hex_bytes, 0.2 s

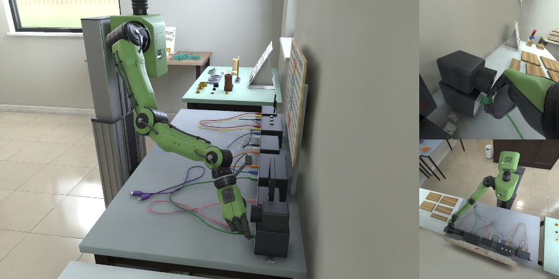R 106 612 741, 37 93 -2, -4 0 -100, 4, tips 12 36 123, 15 64 125, 7 45 63, -10 44 55. Base. Camera 663, 0 41 91, 100 0 0

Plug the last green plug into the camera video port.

7B28167E47F67E8821F447D372484D7D38FE855800800800800800800801800805
